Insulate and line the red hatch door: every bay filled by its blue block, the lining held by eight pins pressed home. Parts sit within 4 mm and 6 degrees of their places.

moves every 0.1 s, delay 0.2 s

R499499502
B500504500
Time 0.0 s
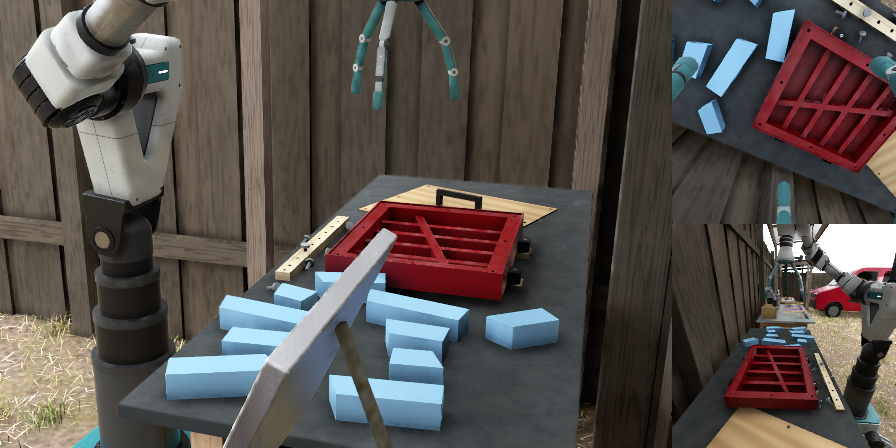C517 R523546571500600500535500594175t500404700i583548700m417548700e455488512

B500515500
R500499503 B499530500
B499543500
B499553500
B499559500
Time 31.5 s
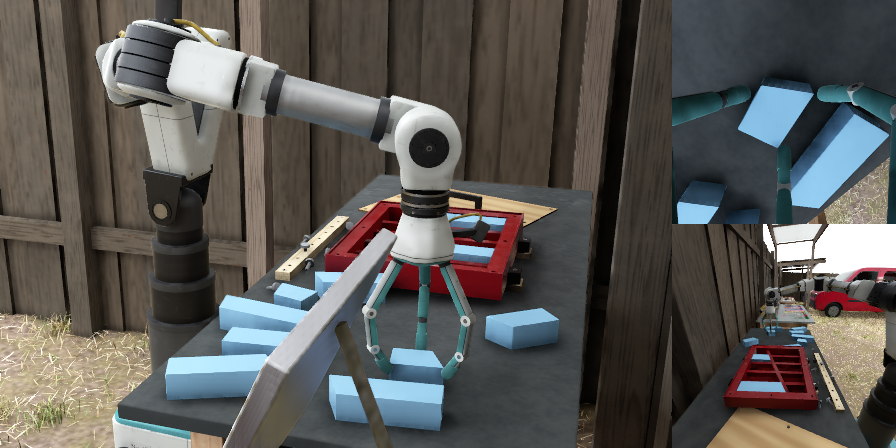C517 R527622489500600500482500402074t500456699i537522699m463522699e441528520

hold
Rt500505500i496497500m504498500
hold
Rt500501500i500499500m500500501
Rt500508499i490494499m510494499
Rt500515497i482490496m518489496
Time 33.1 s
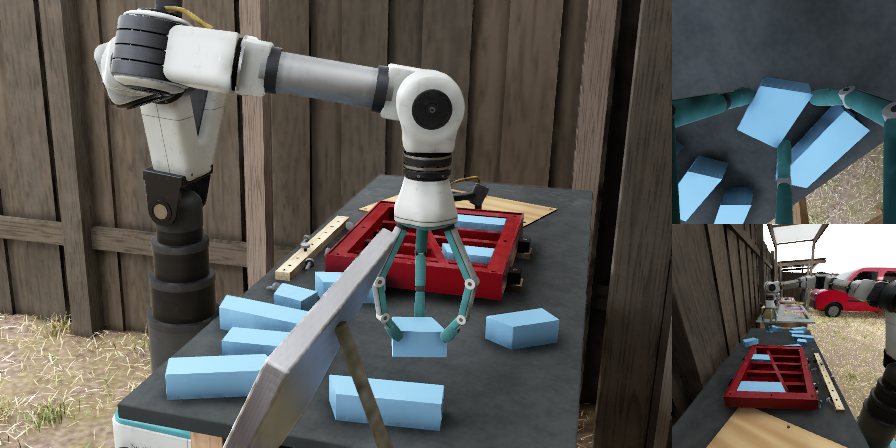C517 R528608493500600500502500400061t500461699i531518699m469518699e439523520

R513484542500455500500t500504499i500498499m500498500
R515489548500451500500t500505499i497496499m504497500e510497504
R516494553500447500500t500506499i496495499m505496499e513497505
R518496557500443500500t500507499e517496507
R518499560500441500500t500505500i498496500m502497500
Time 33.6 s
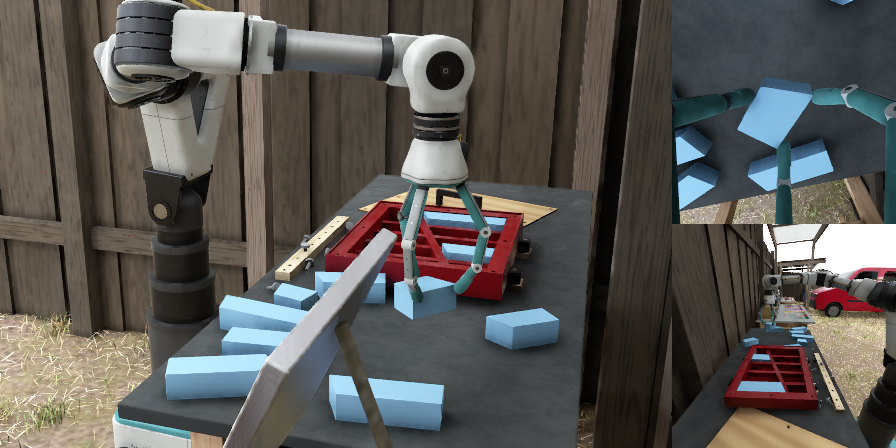C517 R534600510501600499564499424061t500462699i532518699m469518699e441520521

R519499560501440500500t500504500i499497500m500498500
R519499561501440500500t500503500i500498500m499498500
R518498561501440500500i500499500e524500511
R519498561500440500500t500502499i501500500m499499500
R519498560500440500500
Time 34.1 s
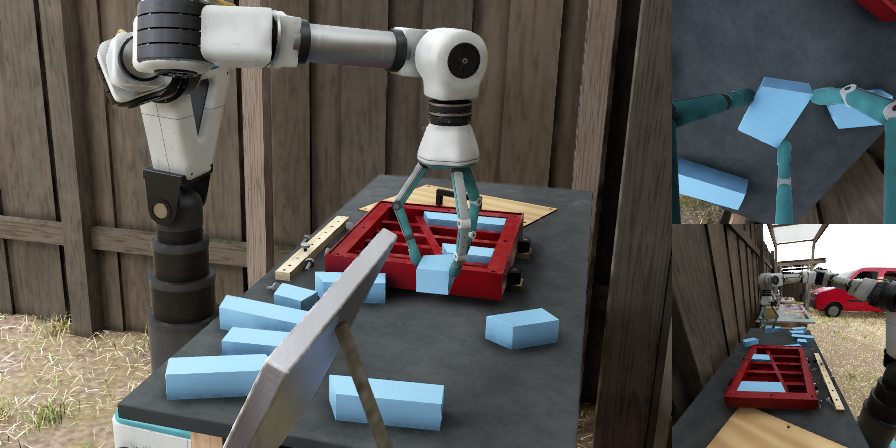C517 R541600534501600500600499496062t500461699i532518699m468518699e449519525

R519499560500440500500t500502500m499500500e528503515
R519499560500440500500t500505500i496498500m504497500e530503517
R519499561500440499500t500507499i493496499m507496499e529502518
R518502561500445499500t500506499i494496499m506496499e530503520
R518505560501454499500t500504499i498497499m503497499e531504522
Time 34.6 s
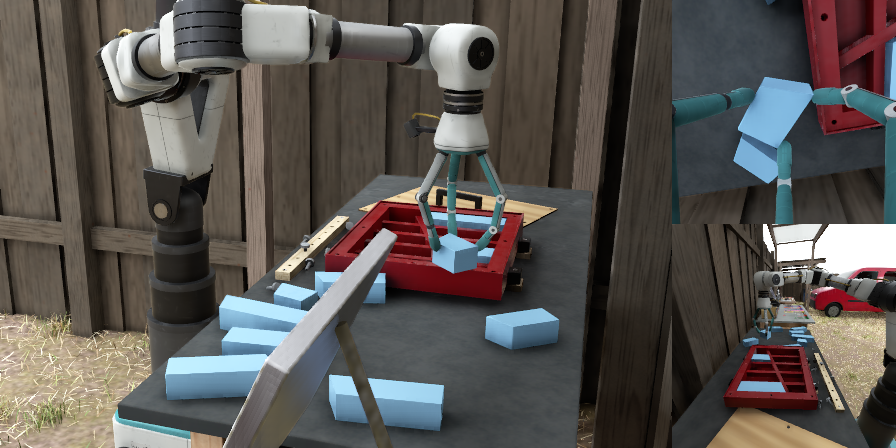C517 R548600555500600500576500565061t500462699i531519699m469519699e461519531

R516509552500467500500t500503500i499498500m501498500
R512512539500480500500t500502500m500498500
R507512525t500502500i500499500m500499500
R503508513t500502500m500499500
Rt500501500
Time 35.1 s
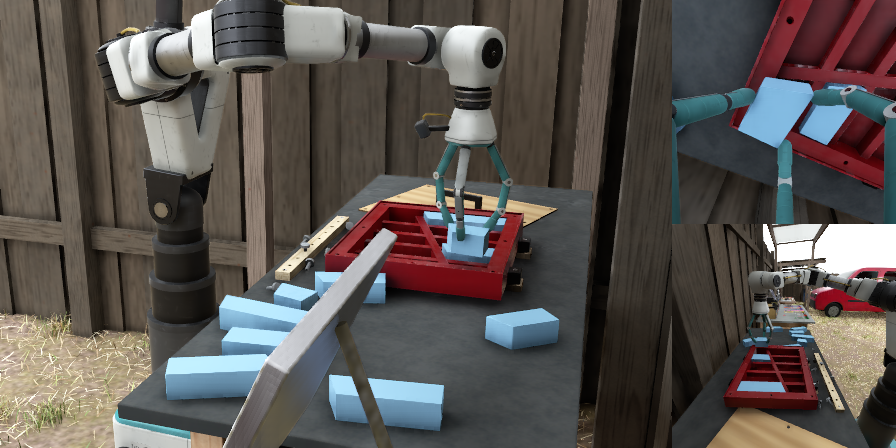C517 R555604575500600500533500594061t500462699i531519699m469519699e471521539

Ri500499500m500499500
Ri501500500
Rm499500500
R499499501
R499501501500499500500m499499500
R499504501
R499508501t500501500
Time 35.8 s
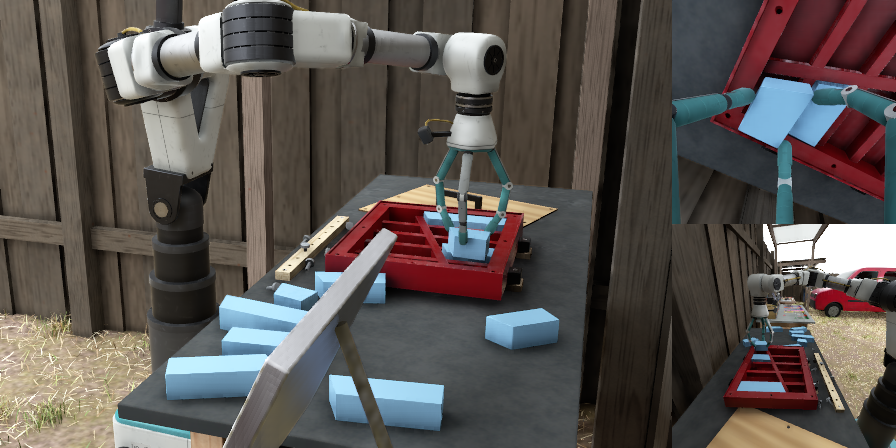C517 R556605577500600501531499595063t500461699i532519699m468520699e472521539

R500511500
R501511498
R502510496
R502510496m501500500
R501510498i500499500
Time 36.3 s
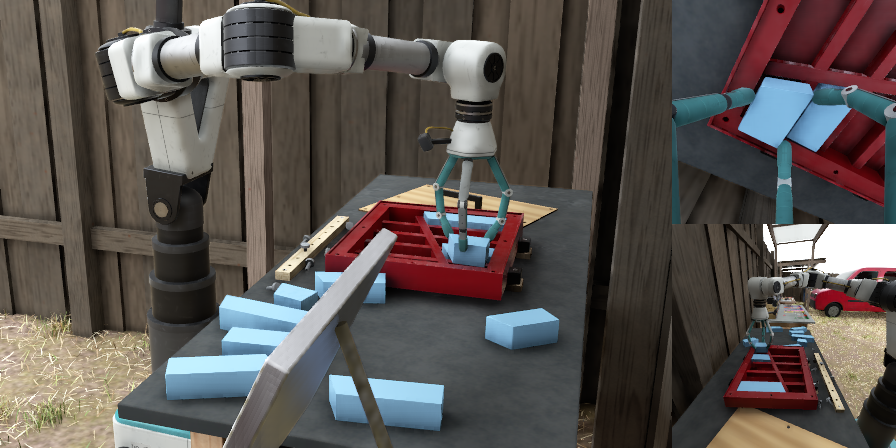C517 R556610576500600501531499595063t500461700i532520699m468519699e472524539

R500511501
R499511503m499499500
R499508503
hold
R499501502
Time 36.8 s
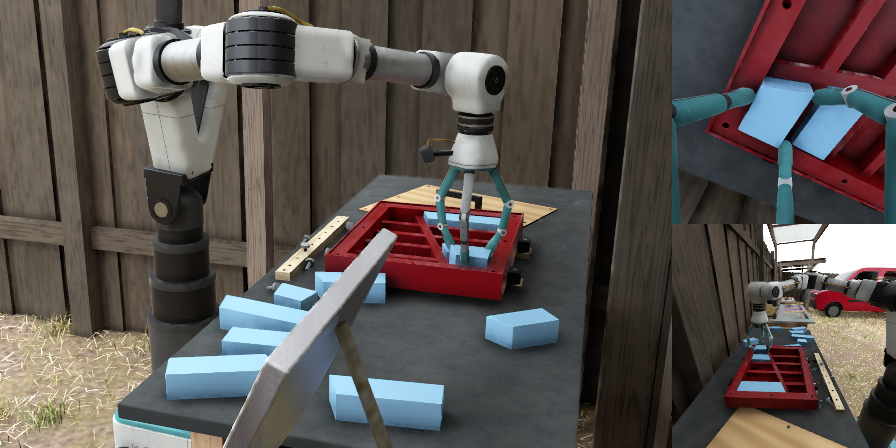C517 R556614576500600501531499595063t500461700i532519699m468519699e473526539

hold
Ri501499500
hold
Ri500499500m500499500
hold
Rt500501500
Rt500499500i501500500m499500500
Rt500498500i502501500m498501500
Rt500497500
Rt500497500i503502500m497502500
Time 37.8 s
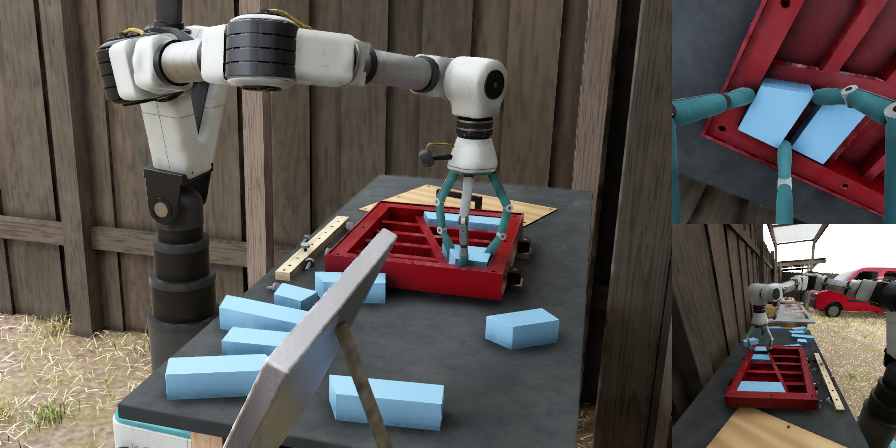C517 R556615576500600501530499595064t500461699i533519699m468520699e473527539

Rt500497500m498501500
hold
Rt500498500
hold
R499498500
R498491497
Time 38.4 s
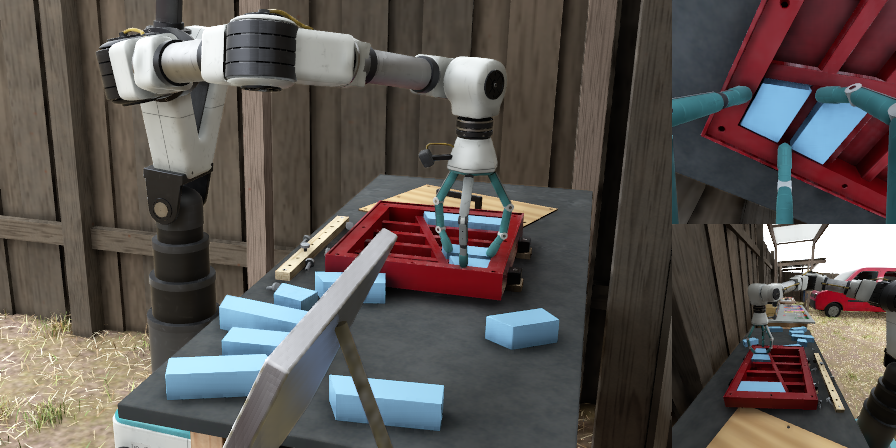C517 R556615576500600501531499595070t500457699i535521699m465521699e473527539

R496484492t500499501
R492479481t500501500m499500500e485489490
R487479469i501500500
R481483453500499500500m499500500
R475487441500498500500m499500500
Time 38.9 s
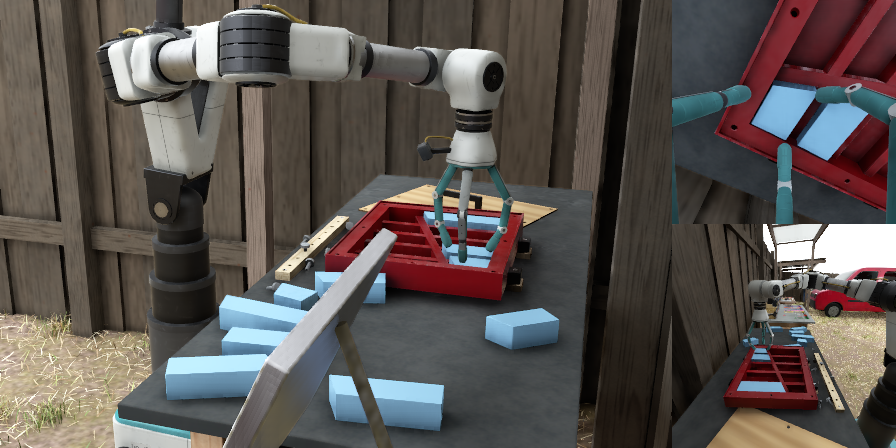C517 R554610571500600501531499595070t500458699i535521699m465521699e469524536

R471491430500497500500e458502472
R468494423499497500500e457505473
R466496418499497500500e457507475
R466497417499497501500e458509478
R466496417499496500500e460507481
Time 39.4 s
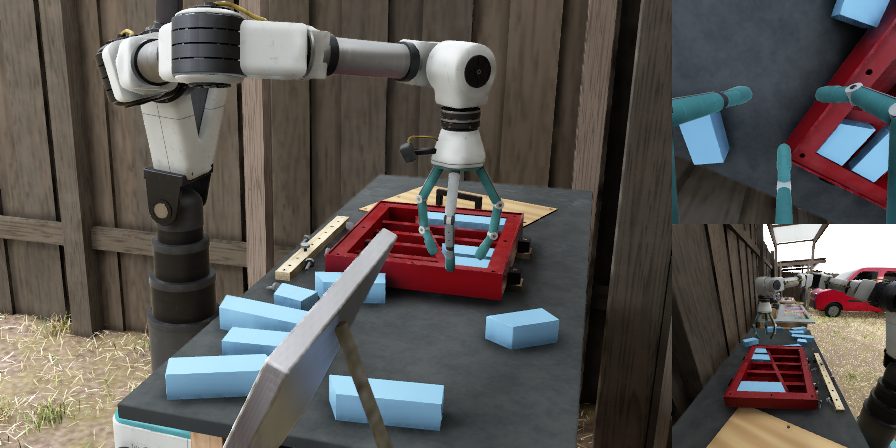C517 R542607540501600501527499596071t500458699i536521699m464521699e453525525

R466496417499496500500e466507485
R466496417499496500500e470506488
R466497417499497501500
R465497417499497501500
R466498418499497500500
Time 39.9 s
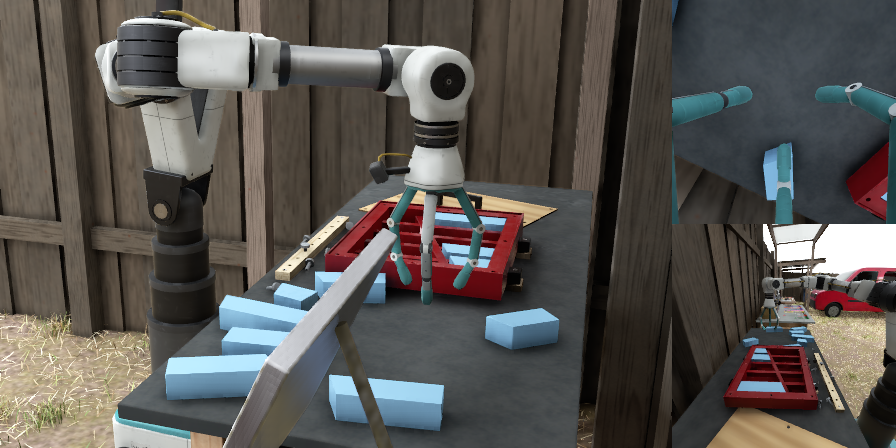C517 R531605509500600501522499598071t500458699i536521699m464521699e438527519

R468500423499497500500
R471501431e497505499
R477505447
R483508463
R490507480
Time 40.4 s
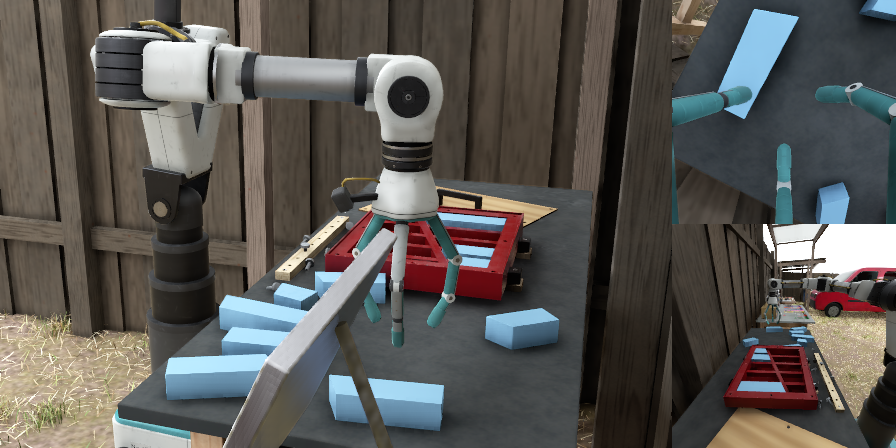C517 R519606479500600501519499598071t500458699i536521699m464521699e434530517

hold
hold
hold
hold
R499507502t500498500i502501500m498501500
R498516502
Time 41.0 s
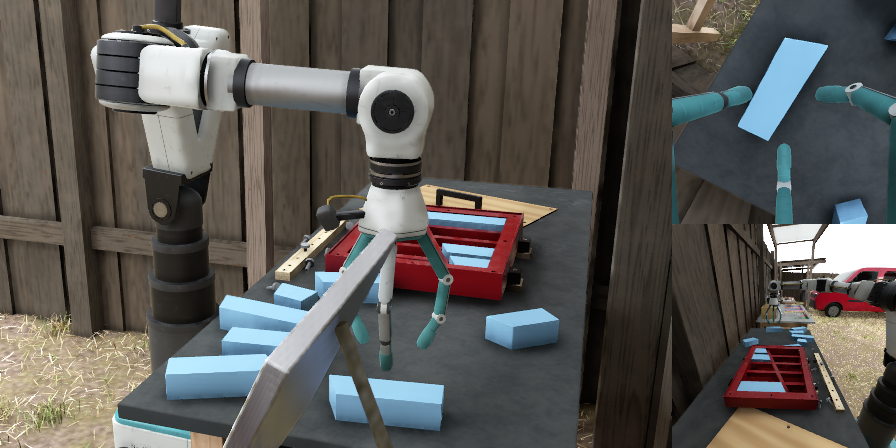C517 R516609473500600500519500598071t500458699i536521699m464521699e434531517

R498526501t500499500
R497531501
R498529502
R498523502
R499514502
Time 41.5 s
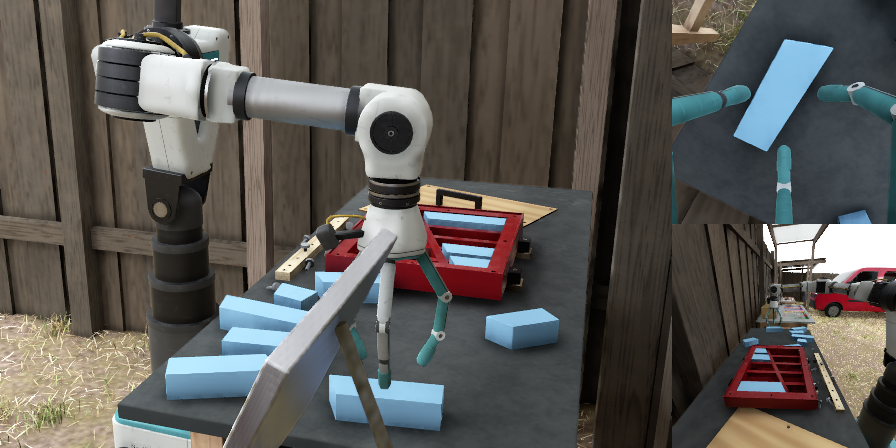C517 R516618473500600500519500598074t500456699i538522699m462522699e434535517

hold
hold
hold
hold
Rt500505500i496497500m504498500
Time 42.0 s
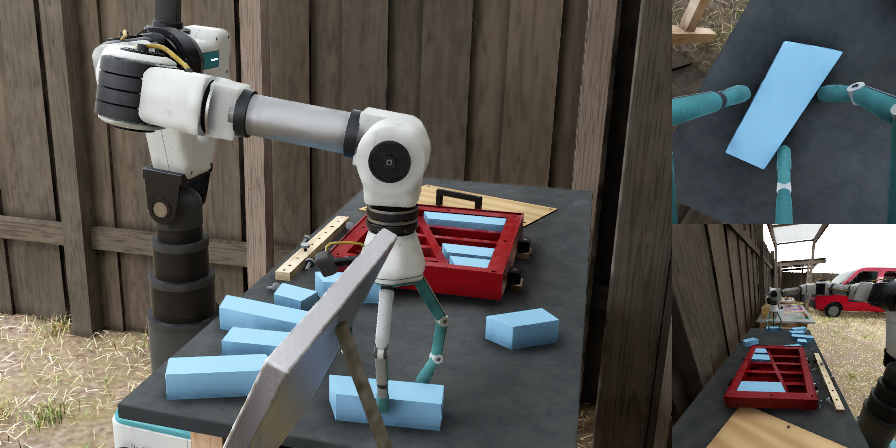C517 R516622473500600500519500598074t500456699i538522699m462522699e434536517

hold
Rt500504500i496498500m504498500
Rt500508499i490495499m510494499
Rt500515497i482490496m518489496
Rt500516497i482488496m518489496
Rt500510498i491491498m507494498
